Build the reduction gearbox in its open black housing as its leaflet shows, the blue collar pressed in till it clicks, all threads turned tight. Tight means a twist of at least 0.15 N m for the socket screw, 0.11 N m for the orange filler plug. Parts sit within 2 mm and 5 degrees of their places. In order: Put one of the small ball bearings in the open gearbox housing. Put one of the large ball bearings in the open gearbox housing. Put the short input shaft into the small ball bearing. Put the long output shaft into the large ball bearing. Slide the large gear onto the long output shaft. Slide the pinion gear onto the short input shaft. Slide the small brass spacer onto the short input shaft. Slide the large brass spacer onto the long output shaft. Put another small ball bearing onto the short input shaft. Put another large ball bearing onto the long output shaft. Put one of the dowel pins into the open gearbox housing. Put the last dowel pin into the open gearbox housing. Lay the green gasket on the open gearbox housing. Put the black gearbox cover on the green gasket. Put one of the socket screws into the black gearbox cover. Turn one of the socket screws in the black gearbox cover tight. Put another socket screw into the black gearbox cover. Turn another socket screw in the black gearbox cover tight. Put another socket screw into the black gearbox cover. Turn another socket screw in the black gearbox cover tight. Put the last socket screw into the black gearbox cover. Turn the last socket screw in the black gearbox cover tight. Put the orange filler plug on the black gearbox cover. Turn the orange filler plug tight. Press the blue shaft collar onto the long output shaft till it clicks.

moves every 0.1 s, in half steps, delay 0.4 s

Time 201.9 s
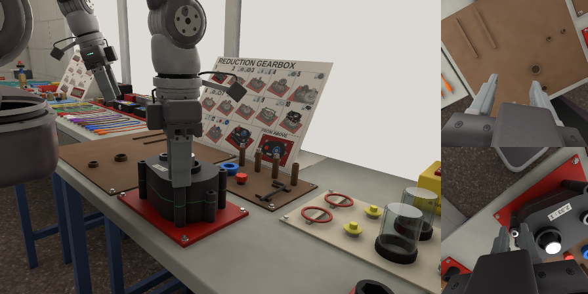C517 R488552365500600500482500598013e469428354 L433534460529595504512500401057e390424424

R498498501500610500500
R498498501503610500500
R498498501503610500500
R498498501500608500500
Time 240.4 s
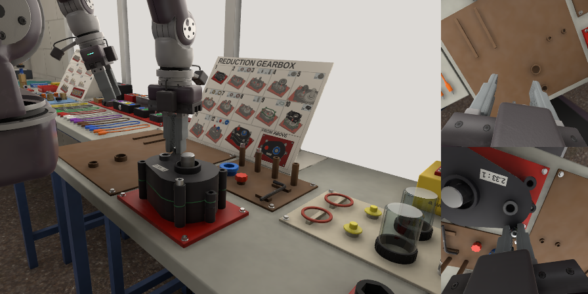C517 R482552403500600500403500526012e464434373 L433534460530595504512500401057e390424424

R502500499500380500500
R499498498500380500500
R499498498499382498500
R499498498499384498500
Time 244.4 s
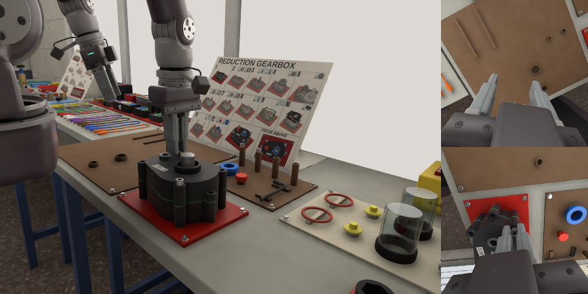C517 R482552402500600500579500561012e464434374 L433534460529595504512500401057e390424424

R502498506502610499500
R503498505503608498500
R503498505503608498500
R503498505503610498500
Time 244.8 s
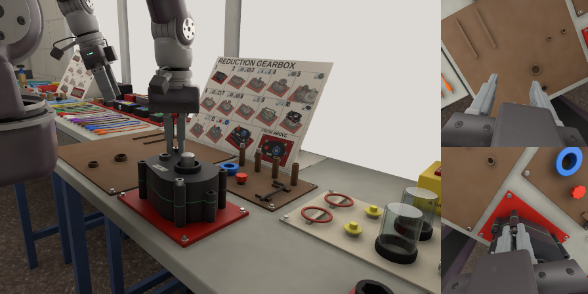C517 R482552402500600499598500482012e464434374 L433534460530595504512500401057e390424424

R505498504503610498500
R505498504502608499500
R504498502502610499500
R506498501503610498500
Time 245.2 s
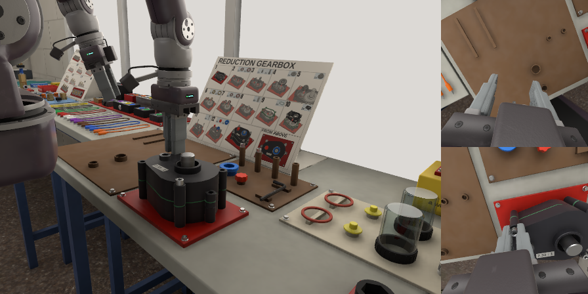C517 R482552402500600499553499415012e463434374 L433534460530595504512500401057e390424424

R506498501503608498500
R506498501502608499500
R504496499502608499500
R504496499500608497500
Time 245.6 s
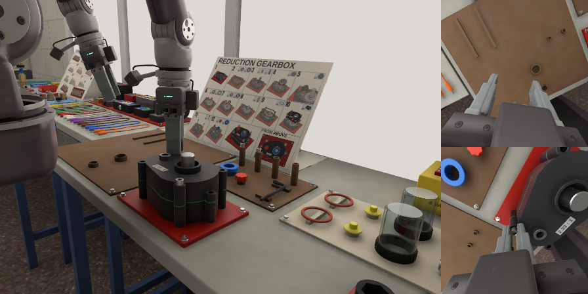C517 R481553403500600499472499404012e464434374 L433534460530595504512500401057e390424424

R503496498500610497500
R503496498502610499500
R503496498502602499500
R502496499500562497500
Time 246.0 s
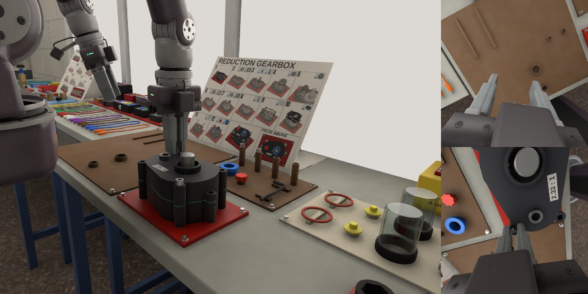C517 R482553403499600500411499455012e464434374 L433534460530595504512500401057e390424424

hold
hold
R500496497500500500500
hold
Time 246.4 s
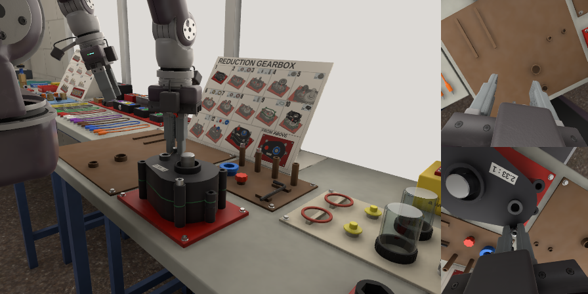C517 R482553403500600500405500530012e464434374 L433534460529595504512500401057e390424424

hold
R500496497500454500510
R500496497500408500500
R500498497500392500500
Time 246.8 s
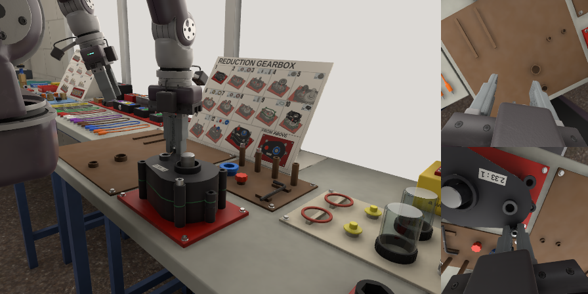C517 R482553403500600500406500533012e464434374 L433534460529595504512500401057e390424424

R499500498500392500500
R499498498500392500500
R499498498500390500500
R499498498500392500500
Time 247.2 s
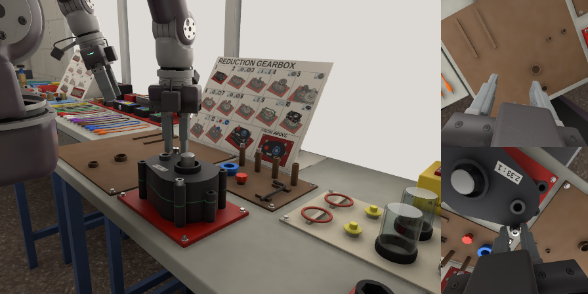C517 R482552403500600500401500489022e464434373 L433534460529595504512500401057e390424424

R499500498499392498500
R499500498499390498500
R498498497500392500500
R499498498500392500500
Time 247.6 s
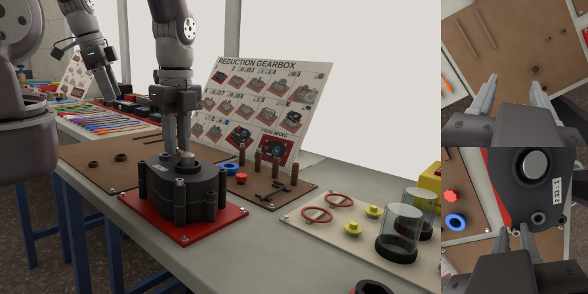C517 R482552403500600500441500419022e464434373 L433534460529595504512500401057e390424424

R499498498498392501500
R499498498498392501500
R499498498500392500500
R499498498499392498500
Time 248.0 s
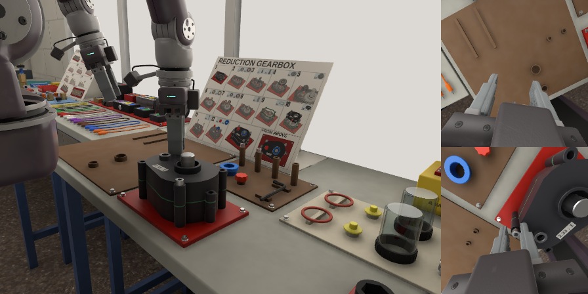C517 R482552403501600500521500402022e463434373 L433534460529595504512500401057e390424424

R499498498499390498500
R499500498500390500500
R500500497500390500500
R500498497500392500500
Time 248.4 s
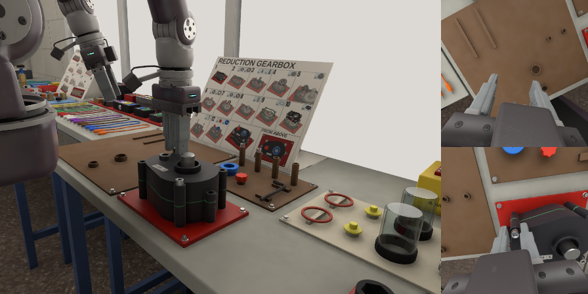C517 R482552403500600500586500449022e463434374 L433534460529595504512500401057e390424424

R499498498500392500500
R499498498499392498500
R499498498499390498500
R499498498500390500500
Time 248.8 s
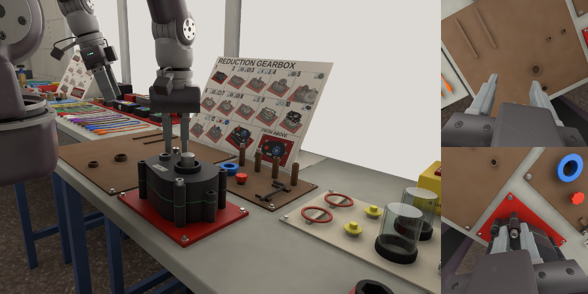C517 R482552403500600500595500530022e464434374 L433534460529595504512500401057e390424424

R498498497500390500500
R499498498500392500500
R499498498499392498500
R499500498499390498500
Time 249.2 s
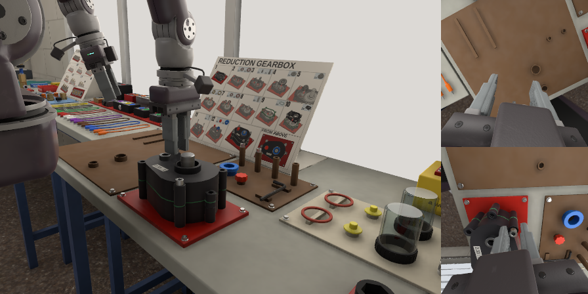C517 R482552403500600500542500591022e464434374 L433534460529595504512500401057e390424424

R499500498500398500500
R499498498500438500500
R499498498500478500500
hold
